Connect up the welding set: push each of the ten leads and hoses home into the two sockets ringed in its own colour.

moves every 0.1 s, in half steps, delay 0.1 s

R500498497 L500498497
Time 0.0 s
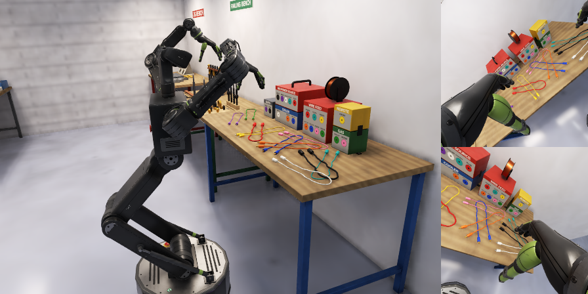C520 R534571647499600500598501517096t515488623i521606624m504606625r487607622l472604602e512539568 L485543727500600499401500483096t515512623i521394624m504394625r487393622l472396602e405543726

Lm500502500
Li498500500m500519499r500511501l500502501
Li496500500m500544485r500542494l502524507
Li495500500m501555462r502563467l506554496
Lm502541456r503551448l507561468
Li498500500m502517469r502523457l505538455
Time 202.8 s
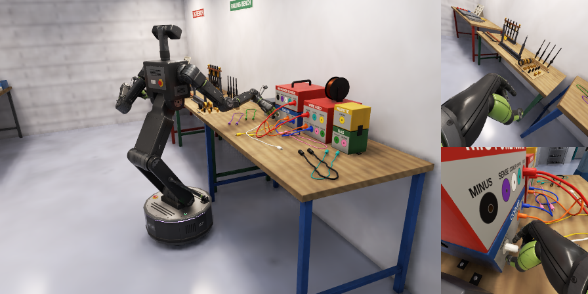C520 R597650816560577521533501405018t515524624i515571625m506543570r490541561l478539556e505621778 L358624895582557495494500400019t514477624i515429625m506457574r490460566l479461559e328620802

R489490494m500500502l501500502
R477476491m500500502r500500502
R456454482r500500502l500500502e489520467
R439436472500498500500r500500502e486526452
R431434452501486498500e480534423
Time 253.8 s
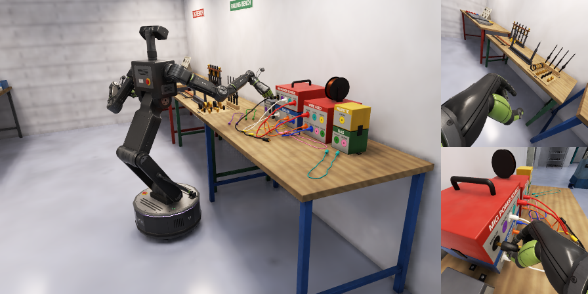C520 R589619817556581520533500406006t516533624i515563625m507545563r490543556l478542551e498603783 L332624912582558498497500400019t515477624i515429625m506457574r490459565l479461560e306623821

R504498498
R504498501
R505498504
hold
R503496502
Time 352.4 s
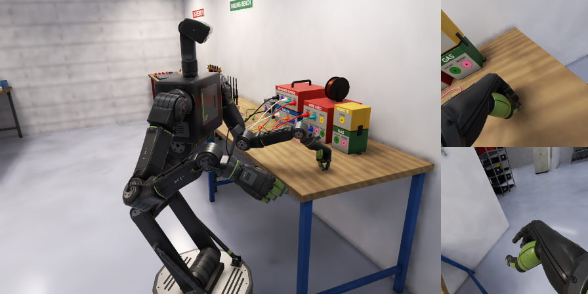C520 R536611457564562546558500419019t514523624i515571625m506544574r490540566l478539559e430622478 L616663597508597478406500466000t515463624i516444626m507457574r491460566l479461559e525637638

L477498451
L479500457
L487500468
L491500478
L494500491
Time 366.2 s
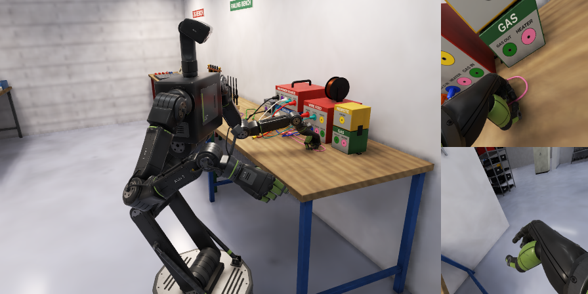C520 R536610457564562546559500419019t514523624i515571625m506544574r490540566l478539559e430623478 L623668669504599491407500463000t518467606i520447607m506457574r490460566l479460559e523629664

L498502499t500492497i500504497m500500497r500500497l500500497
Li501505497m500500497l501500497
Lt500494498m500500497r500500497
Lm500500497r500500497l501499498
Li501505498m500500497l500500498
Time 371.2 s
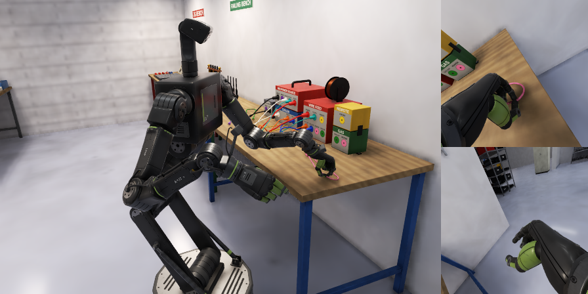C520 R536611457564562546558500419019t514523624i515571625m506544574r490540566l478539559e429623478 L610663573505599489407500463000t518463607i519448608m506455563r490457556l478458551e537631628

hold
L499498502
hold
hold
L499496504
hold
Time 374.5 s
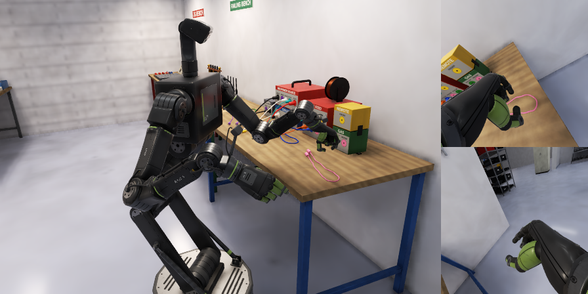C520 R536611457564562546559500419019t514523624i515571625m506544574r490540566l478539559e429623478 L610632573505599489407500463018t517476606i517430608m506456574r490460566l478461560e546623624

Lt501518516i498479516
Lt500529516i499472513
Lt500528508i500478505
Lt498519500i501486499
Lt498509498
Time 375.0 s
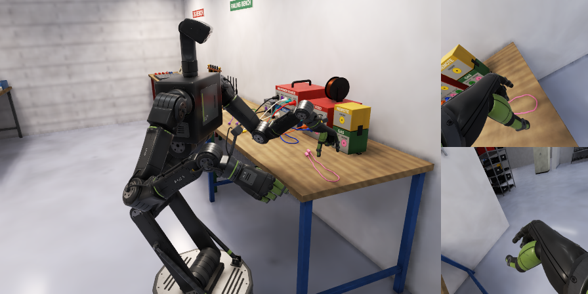C520 R536611457564562546558500419019t514523624i515571625m506544574r490540566l478539559e429623478 L610633573505599489407500463064t517507624i515399625m506456574r490460566l478461560e546623624

hold
Lt499501500
hold
hold
hold
hold
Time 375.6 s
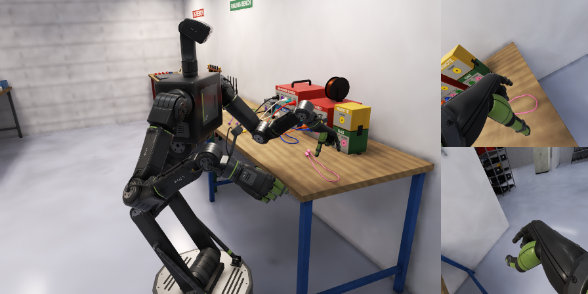C520 R536611457564562546558500419019t514523624i515571625m506544574r490540566l478539559e429623478 L610633573505599489407500463072t515512623i515394623m506456574r490460566l478461560e546623624

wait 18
R501496516499494502500 L498494513494500498500t500496501i500508502
R505496534496488505500 L494488528488502496500t500489501i500518502
R512494558491476508500 L489480552478506493500t500488501i500517501
R515492578488468513500 L487472572468510489500t500487500i500512500
R514494582488466513500 L483466590462510487500t500488500i500512500
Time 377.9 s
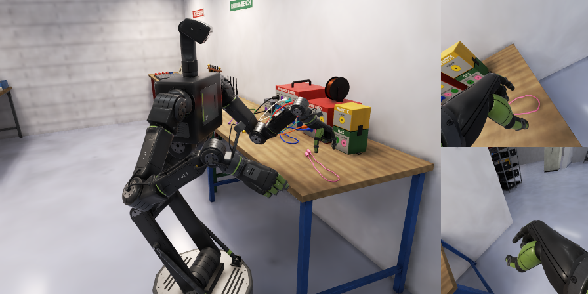C520 R538611466554567551569500427019t514523624i515571625m506544574r490540566l478539559e430621476 L609629580508597477406500466052t515501624i515412625m506456574r490460566l478461560e544626630

R512494571488470509500 L482460599461510489500t500487500i500513500
R508496550491480506500 L482458599463510490500t500487500i500512500
R503496530495488504500 L480460597463510490500t500489500i500505500
R499498514499494502500 L481462596463510490500t500491500i500505500
R499498504 L483464590462510491500t500501500
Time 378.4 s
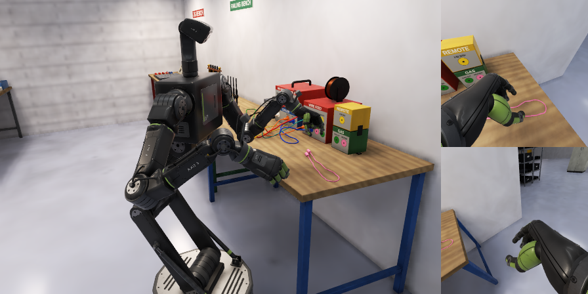C520 R539610480539574554582500442019t514523624i515571625m506544574r490540566l478539559e435616469 L604619605514581444403499475026t515482624i515427625m506456574r490460566l478461560e528632653

L486468577466508492500t500495499i500511498m500500498r500500499l500499499
L488476560472508494500t500499500i500502500m499500500r500500501l501500500
L493484540478506496500t501490499i501507499m500500499r500500499l501500499
L495490524487504498500t500498500i500496501m500500501r500500501l500500501
hold
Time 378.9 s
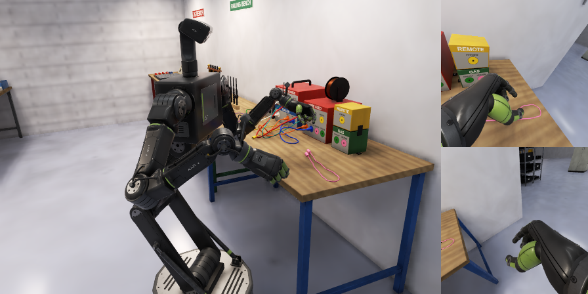C520 R539610480539574555582500442019t514523624i515571625m506544574r490540566l478539559e435616469 L602612621514563423402500482015t516475624i516435625m506457573r490460565l479461559e516634661

L498498503497500500500
Li499498500
hold
R499498502
hold
L500500500
R499496504 L498502499
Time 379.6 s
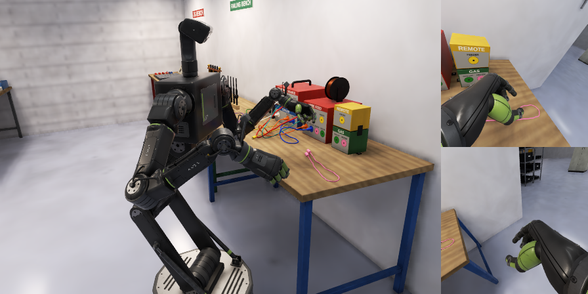C520 R539610480539574555582500442019t514523624i515571625m506544574r490540566l478539559e435616469 L601611621514561422402499482019t515477624i515430625m506457574r490460566l478461560e515634661

L498500499
hold
hold
hold
B500502503
B501508511
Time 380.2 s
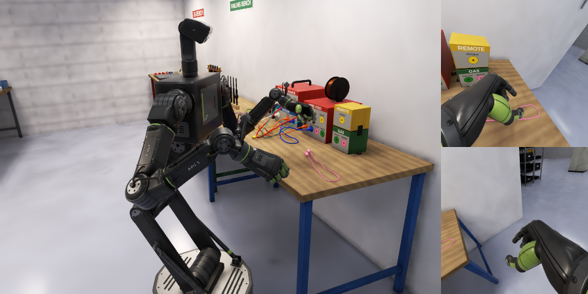C520 R539610481539574555582500442019t514523624i515571625m506544574r490540566l478539559e435616469 L601612621514561422402499482019t515477624i515430625m506457574r490460566l478461560e515634661

B503516523
B505525535
B506534546
B506541556
L501500506500500500500 B506547564
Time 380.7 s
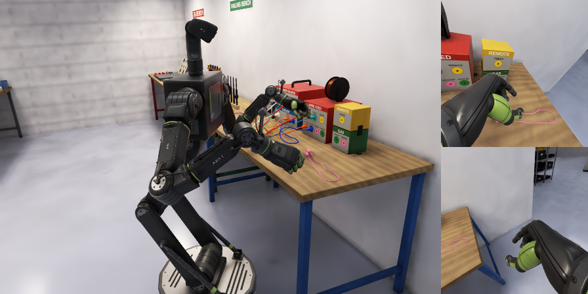C520 R557610501532574559588500453019t514523624i515571625m506544574r490540566l478539559e452616476 L602611648523562425405500470019t515477624i515430625m506457574r490460566l478461560e512634675

B507551570
B507553574
B507555577
B507556577
B507555576
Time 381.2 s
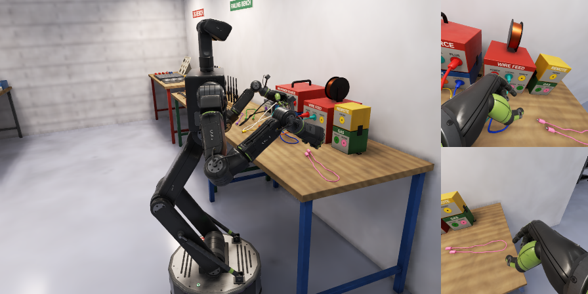C520 R588610556514574565598500478019t514523624i515571625m506544574r490540566l478539559e492616502 L591612710543562434416500445019t515477624i515430625m506457574r490460566l478461560e498634710

B506552572
B506548567
B506543560
B505537551
B504529540
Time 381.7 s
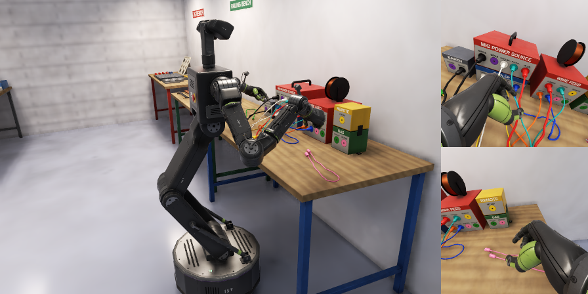C520 R602610613498575567600500504019t514523624i515571625m506544574r490540566l478539559e524616537 L566612763558561447433499426019t515477624i515430625m506457574r490460566l478461560e475634740

B504521529
B503512518
hold
hold
hold
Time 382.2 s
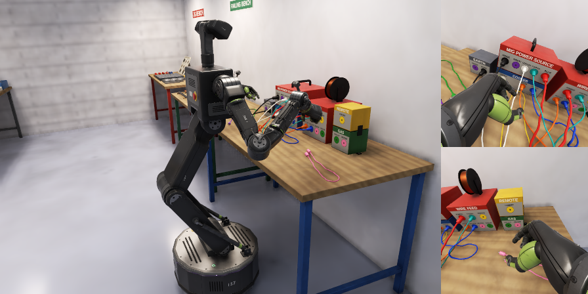C520 R604610630492574566599500511019t514523624i515571625m506544574r490540566l478539559e533616552 L556612777562561451439499421019t515477624i515430625m506457574r490460566l478461560e465634749

hold
hold
hold
hold
hold
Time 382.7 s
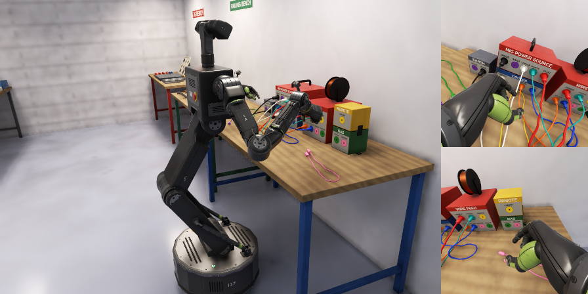C520 R603610630493574566599500511019t514523624i515571625m506544574r490540566l478539559e533616552 L557612776562562451438500421019t515477624i515430625m506457574r490460566l478461560e465634749

hold
R502510507
R508528516
R517554530
R524576542
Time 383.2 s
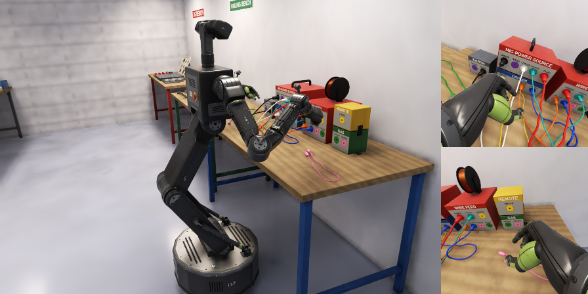C520 R605615632492574567599500511019t514523624i515571625m506544574r490540566l478539559e533617553 L556612776562562451438500421019t515477624i515430625m506457574r490460566l478461560e465634749

R528592553
R530600554
R526604552
R520600547
R509590534
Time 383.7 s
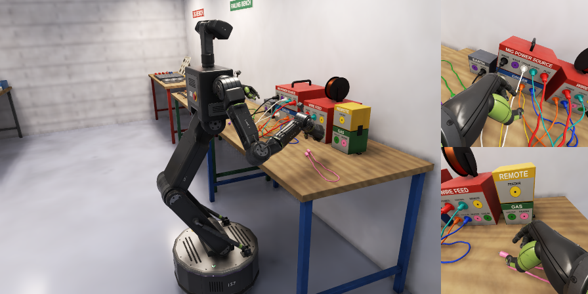C520 R613641646492574567599500511019t514523624i515571625m506544574r490540566l478539559e533627565 L557612776562562451439500421019t515477624i515430625m506457574r490460566l478461560e465634749

R502574521
R497552510
R496530505
R499512502
hold
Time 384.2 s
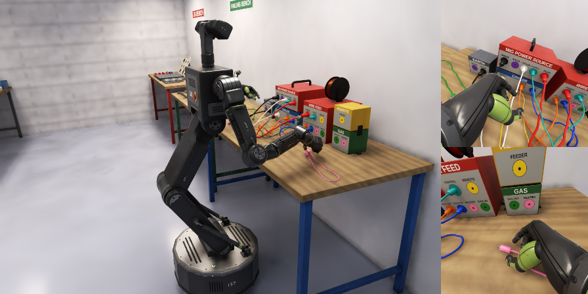C520 R614656651493574567599500511019t514523624i515571625m506544574r490540566l478539559e531632572 L557612776562562451438500421019t515477624i515430625m506457574r490460566l478461560e465634749

R498498499
hold
hold
hold
R500496497
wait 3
R499498502t501502500i501496499
R499500504t502513498i502485497m500500498r500501499l501500499
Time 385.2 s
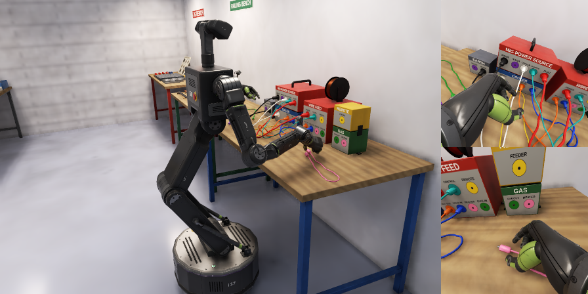C520 R614656650493574567599500511019t514523624i515571625m506544574r490540566l478539559e530632572 L557612776562562451438500421019t515477624i515430625m506457574r490460566l478461560e465634749

R501502508500502500500t501503500i501496500m500500501r500501500l501500500
R500504510t501514496i501487496m500500499r500500499l501500499
R500504510500502500500t499496501i498506501m500500501r500500501l500500501
R500504510500502500500
R500504510498502499500i499508503r500500501
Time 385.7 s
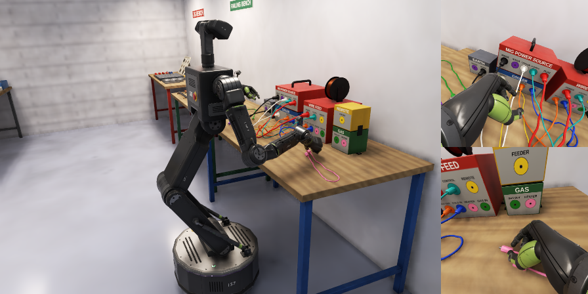C520 R614657653494574567600500510002t516534622i516558623m506544573r490540565l479539559e531633575 L557612776562562451438500421019t515477624i515430625m506457574r490460566l478461560e465634749

R500504507498504499500t500497501i500503501
R500504507
R500506507
R501506506
R500508503
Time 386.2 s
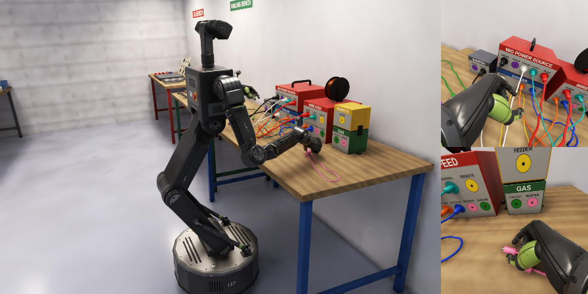C520 R615659655495575566600500507014t515527624i515567625m506544574r490540566l479539560e530635578 L557612776562562451438500421019t515477624i515430625m506456574r490460566l478461560e465634749

R499508502500502500500
R497510500
R497510500
R498510499
R498510499
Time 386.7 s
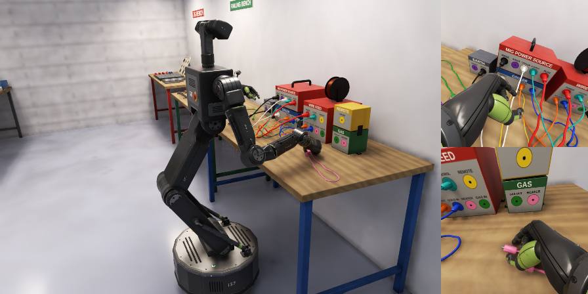C520 R615662656496575566600500507014t515527624i515567625m506544574r490540566l479539560e530636579 L557612776562562451438500421019t515477624i515430625m506457574r490460566l478461560e465634749

R498510499
R498498499
Rt498500500i499501500
hold
R498498499
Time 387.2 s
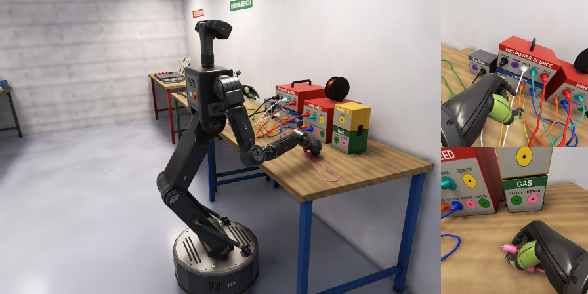C520 R615662656496575566600500507014t516527624i515567625m506544574r490540566l479539560e530636579 L556612776562562451438500421019t515477624i515430625m506457574r490460566l478461560e465634749

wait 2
Rt499505500i500496500
hold
Rt499505500i500496500
Rt500505500i501495500
Rt500505500
